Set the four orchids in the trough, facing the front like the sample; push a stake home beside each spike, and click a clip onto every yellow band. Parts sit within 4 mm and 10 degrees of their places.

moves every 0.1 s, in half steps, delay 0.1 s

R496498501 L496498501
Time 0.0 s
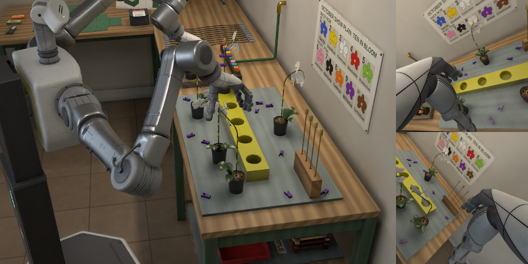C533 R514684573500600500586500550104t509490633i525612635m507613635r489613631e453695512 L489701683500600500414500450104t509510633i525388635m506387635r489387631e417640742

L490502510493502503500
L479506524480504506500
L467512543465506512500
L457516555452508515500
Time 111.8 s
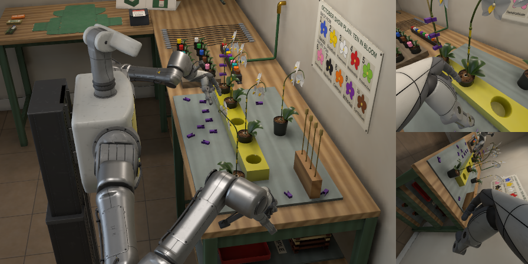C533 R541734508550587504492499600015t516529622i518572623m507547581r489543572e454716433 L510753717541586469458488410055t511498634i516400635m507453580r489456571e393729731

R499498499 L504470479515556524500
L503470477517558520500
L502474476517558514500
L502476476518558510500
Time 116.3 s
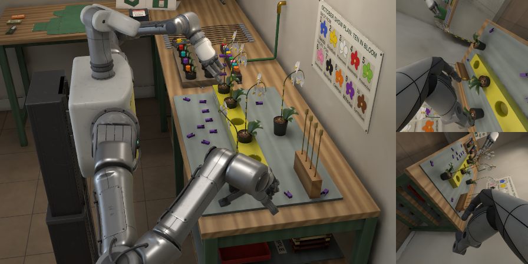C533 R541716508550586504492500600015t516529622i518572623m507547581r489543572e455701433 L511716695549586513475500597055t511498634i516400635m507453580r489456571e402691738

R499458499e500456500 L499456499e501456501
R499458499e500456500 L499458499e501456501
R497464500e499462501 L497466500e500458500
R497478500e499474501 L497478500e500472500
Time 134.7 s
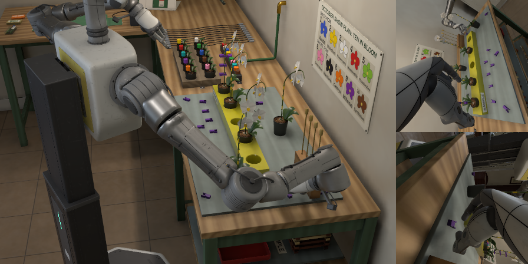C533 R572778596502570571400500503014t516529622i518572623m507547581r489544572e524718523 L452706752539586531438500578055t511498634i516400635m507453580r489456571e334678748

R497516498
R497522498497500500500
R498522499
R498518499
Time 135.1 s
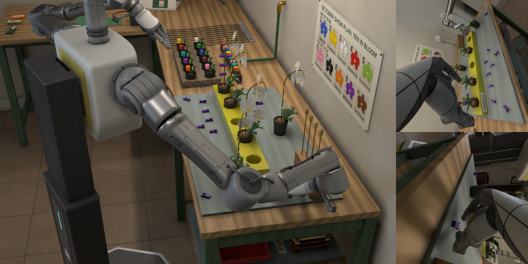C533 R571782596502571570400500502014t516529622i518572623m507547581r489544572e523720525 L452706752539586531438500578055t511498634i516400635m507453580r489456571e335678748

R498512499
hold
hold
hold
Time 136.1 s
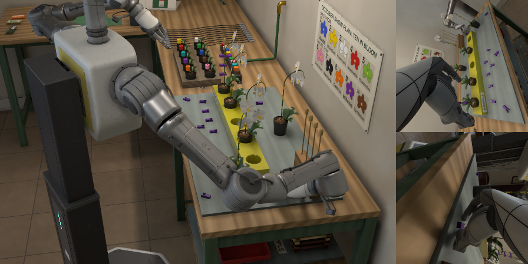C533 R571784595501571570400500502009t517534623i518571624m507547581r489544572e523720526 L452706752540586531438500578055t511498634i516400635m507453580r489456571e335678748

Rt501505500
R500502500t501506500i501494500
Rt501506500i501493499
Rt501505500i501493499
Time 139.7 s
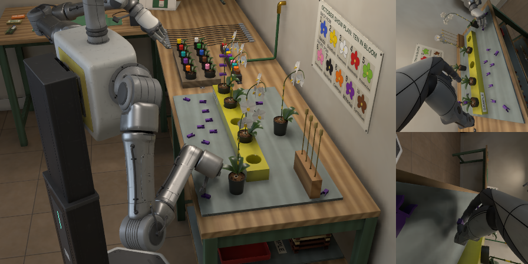C533 R507782628551571549430501572000t519544622i518566624m507549567r488547560e453749515 L452706753539586531438500578055t511498634i516400635m507453580r489456571e335678748

R498514496t504519491i504481490m500500499r500500499
Rt503514494i503486494
R498508496t503515494i502485493
Rt502517492i500482490
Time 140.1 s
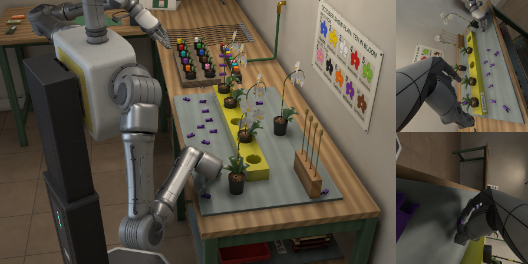C533 R507783629551570549431500572000t519543621i522566624m507549567r488547560e453749516 L452706752539586531438500578055t511498634i516400635m507453580r489456571e335678748

Rt501515494i501485493
Rt500505498i501495498
Rt500499500i502500500
Ri502501500
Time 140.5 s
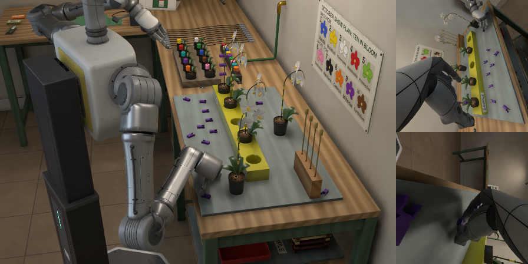C533 R507784628551571549431500572000t518543622i519566623m507549567r488547559e453749516 L452706752540586531438500578055t511498634i516400635m507453580r489456571e335678748

hold
Rt500500499i501502501
Rt500498500i501504501
Rt498491500i500509501m500499504r500499503
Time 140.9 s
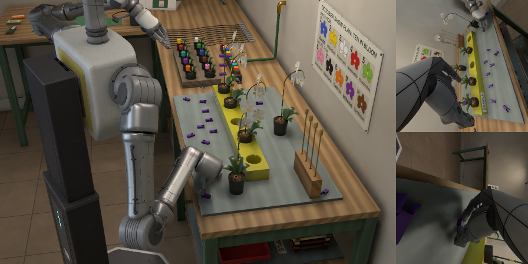C533 R507784629551571549431500572002t518540622i520567623m507549567r488547559e453749516 L452706753539586531438500578055t511498634i516400635m507453580r489456571e335678748

Rt498489500i499510501m500499506r500499505
Ri498511502m500499506r500499507
R497500498t499497501i497511503m500500507r501499506
R497478500i497511503m500500506r501499505
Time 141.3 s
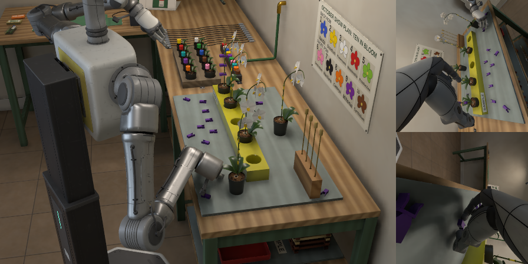C533 R507784628551571549431500572013t516530622i519570621m507548572r488546564e453749515 L452706752539586531438500579055t511498634i516400635m507453580r489456571e335678748

R499458504t500500501i499502501m500499507r501498505e501506508
R500466503t501507498i502488497m500499502r500499502e499506509
R500486500500502500500t501516494i503478492m500500498r500500498e499504504
Rt500499500i500500501m500500501r500500501
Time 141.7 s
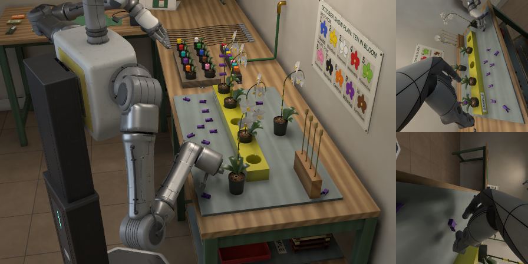C533 R507779629551571549431501572014t516531622i517575623m507547579r490544570e453750517 L452706753539586531438500578055t511498634i516400635m507453580r489456571e335678748

R501498496i499504503
R497498493501498498500t498491503i498507504
R485496477504490498500t499494501i500504501
R470494459508480499500t499493500i499506500
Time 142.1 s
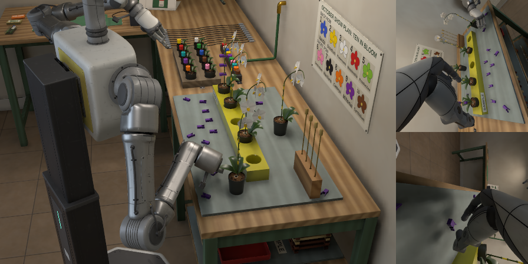C533 R507778629551571548431501572012t516531622i518571624m507547580r490544571e453750516 L452706752539586531438500578055t511498634i516400635m507453580r489456571e335678748

R463492444513474499500t498490500i499509500e529426410
R464492440519470501500t498489501i499510501e545410407
R467490442520470502500t498489505i499511505
R472486443519472501500t497489508i499511508
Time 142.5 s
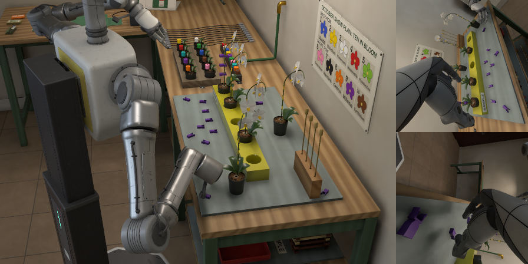C533 R499776618541565565418494557029t515520623i517582625m507547580r490544571e462731495 L452706752540586531438500579055t511498634i516400635m507453580r489456571e335678748

R468478431516474502500t498490510i500511510e545398434
R468470418512474501500t498491506i500510506e521398439
R477460405504476498500t498490503i501510503
R495456400498476496500t498491501i500509501
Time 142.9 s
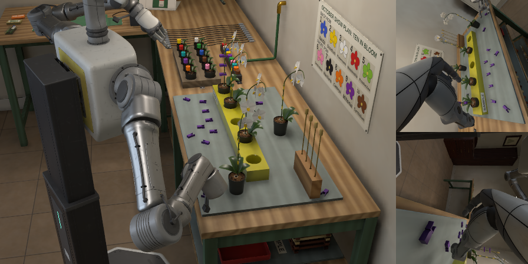C533 R493772606529559576410489543047t512508633i516596635m507547580r490544571e467715485 L452706752539586531438500579055t511498634i516400635m507453580r489456571e335678748

R529464415495472494500t499492500
R566476434493466493500t499495500i500503500
R605490457494458491500
R629500474496454492500
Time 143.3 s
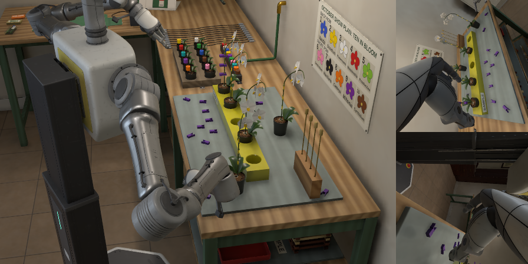C533 R497765588516560578403495524061t510498634i516605636m507547580r490544571e473698478 L452705752540586531438500578055t511498634i516400635m507453580r489456571e335678748

R633506489497454493500
R618508500496458495500
R586508510498466496500e592532563
R556508515498476496500
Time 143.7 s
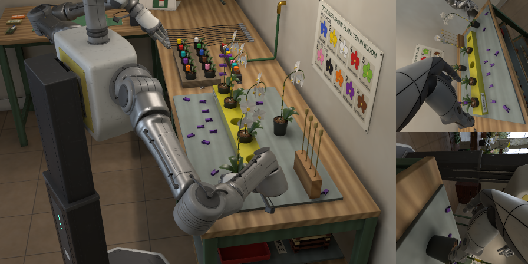C533 R522766585494561579400499493063t510497634i516605636m507547580r490544571e496704490 L453706752539586531438500578055t511498634i516400635m507453580r489456571e335678748

R525506510
R508502503498496499500
hold
R498498499
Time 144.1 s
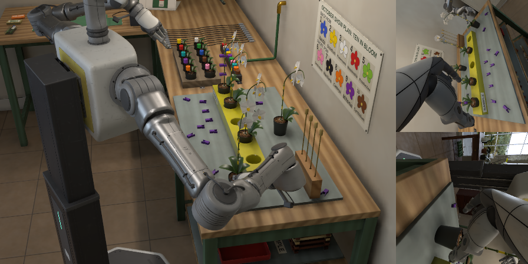C533 R529767587486561578402501482063t510497634i516605636m507547580r490544571e504707496 L452706752539586531438500578055t511498634i516400635m507453580r489456571e335678748

R499500502t500501500i500499500
R495504514t501504500i500496500
R492510529i500496500
R489516543t501504500i500496500
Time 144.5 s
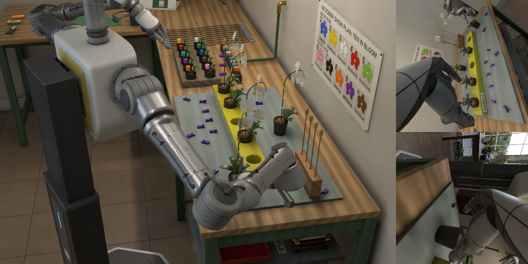C533 R529768588486562577402500482061t510498634i516604636m507547580r490544571e505708497 L452706752539586531438500578055t511498634i516400635m507453580r489456571e335678748

R487518552t501504500i500496500
R487514552500502500500t501504500i500496500
R489508546t500501500i500499500
R492504531t500511500i500489500m500500498r500500499
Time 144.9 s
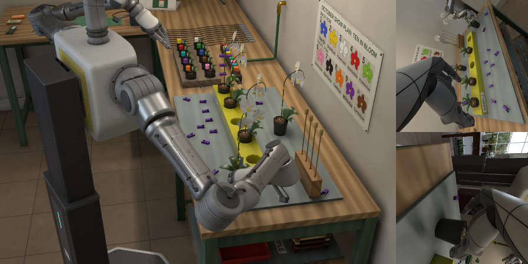C533 R526771600486562577402500482052t511504634i516598636m507547580r490544571e507716503 L452706752539586531438500578055t511498634i516400635m507453580r489456571e335678748

R496500517t500501500i500499500m499500500r500499500
Rt500506500i500494500
Rt499496500i500504500m500500501r500500501
hold
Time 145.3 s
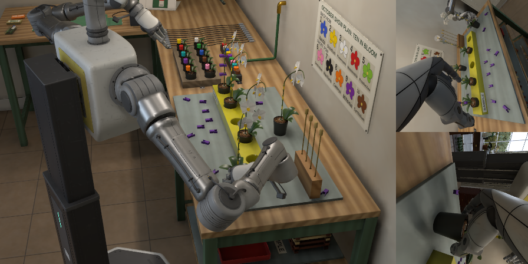C533 R526772603486562577402500483044t512509634i516592636m506547580r490543571e507717505 L452706752539586531438500578055t511498634i516400635m507453580r489456571e335678748

hold
R497500500t500500499i500499499
R496502502t501502498i500497497
Rt501503498i500496496
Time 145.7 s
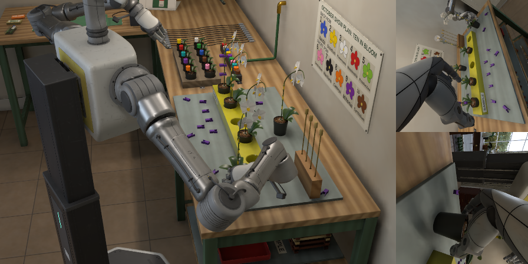C533 R526772603486562578402500483048t511507634i516594635m507547580r490543572e507717505 L452706752539586531438500578055t511498634i516400635m507453580r489456571e335678748

Rt501505495i500496495
Rt501505495i500496495
Rt501504495i500495495
Rt501504495i500495495
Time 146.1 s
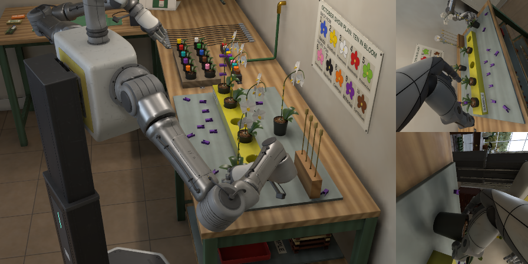C533 R525772604486562578402500483038t513513629i516588629m507547580r490543572e507718505 L452706752539586531438500578055t511498634i516400635m507453580r489456571e335678748

Ri500495495
Rt500502501i500498501r500500499
Rt500506502i501494501m500500498r500500498
Rt500511501i501490501m500500496r500500497
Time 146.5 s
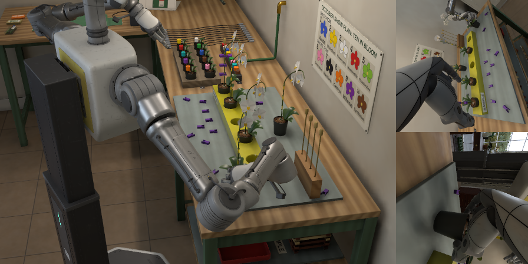C533 R525772604486562578402500483036t513514626i516586626m507547580r490544571e507718505 L452706752539586531438500578055t511498634i516400635m507453580r489456571e335678748

Rt500512499i501489498r500500497
R500496500t500512497i501489497m500500497r500500497
R500482500t500512497m500500497r500500497
R500466500t500512498m500500497r500500497
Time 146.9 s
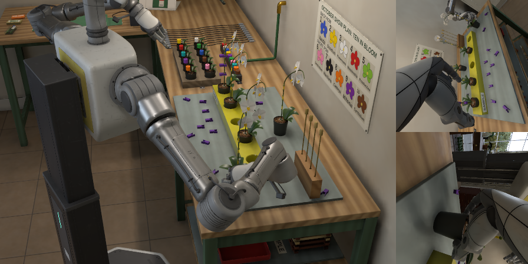C533 R526771604486562578402500483034t514515627i516585626m507547575r490544567e507717505 L452706752539586531438500578055t511498634i516400635m507453580r489456571e335678748

R499450504500512500500t500512498m500500497r500500497e500472480
R500440510502528501500t500511499m500500497r500501497e489466470
R507438525502542501500t500511499m500500497r500501497
R513444536500548500500t500512499m500500497r500501497
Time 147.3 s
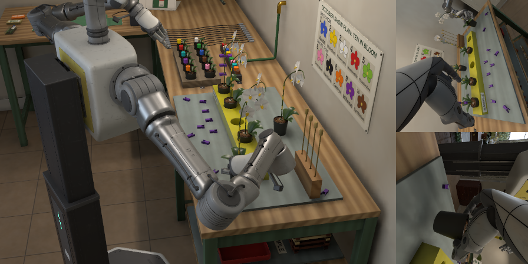C533 R527760607500562578400500500034t513515627i516584626m507547571r490544563e506711499 L452706752539586531438500578055t511498634i516400635m507453580r489456571e335678748

R516452546500552500500t500512498m500501497
R518458550501554498500t500512498r499501498
R518466547503554500500t500512498m500501498
R515474540503552500500t500512498m500501499r500502499
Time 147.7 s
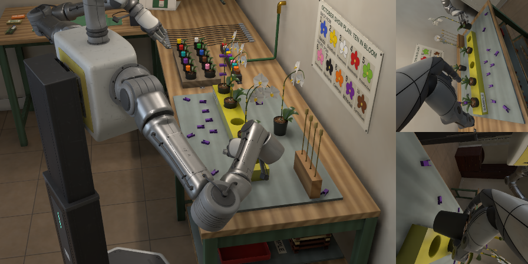C533 R532752615525563574405501532035t514515627i516585626m507548569r489545561e503709497 L452706752539586531438500578055t511498634i516400635m507453580r489456571e335678748

R511482533503546500500t500511498
R507486527504540498500t500511498r500501500
R507490525504538498500t500511499
R507492522501536498500t500511499
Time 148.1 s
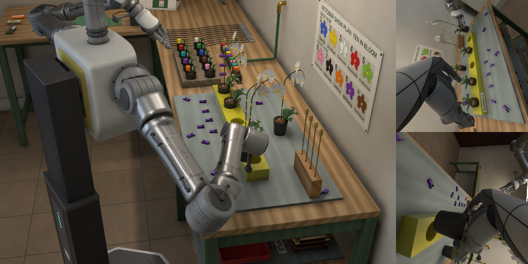C533 R535749622547562562420500560035t514515626i516585626m507549568r489547560e500712496 L452706752539586531438500578055t511498634i516400635m507453580r489456571e335678748

R506496516501530498500t500511499
R507498515501528498500t500512498
R507498517501532498500t500512498
R510500524501538498500t500512498
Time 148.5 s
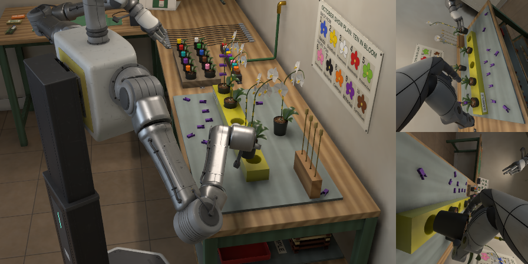C533 R538748626561562549438500578035t514515626i516585626m507549568r489547560e490731505 L452706752539586531438500578055t511498634i516400635m507453580r489456571e335678748

R511506530500544500500t499511499
R514510535500550500500t499511499e425614626
R514516532500550497500t499511499e419602634
R512524528500546497500t499512498
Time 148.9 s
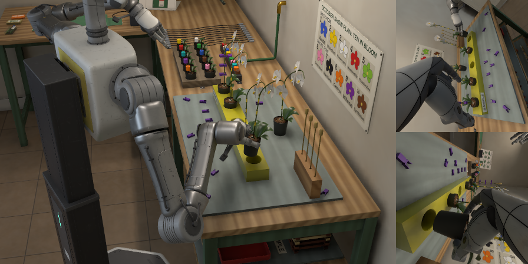C533 R542751632574562527466500594035t513515627i516585626m507549568r489547560e476753528 L452706752539586531438500578055t511498634i516400635m507453580r489456571e335678748

R506530519500534500500t499512498
R502530511500522500500t499512498
R499522502t499511498
Rt499511498
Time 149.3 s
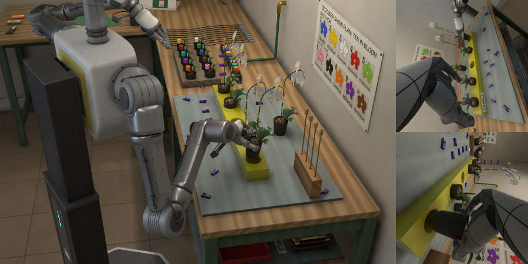C533 R543756634577562513483500599035t514515626i516585626m507549568r489547560e466760540 L452706753539586531438500578055t511498634i516400635m507453580r489456571e335678748

R498500499t499511498
Rt499511499
Rt499511499
Rt499511499
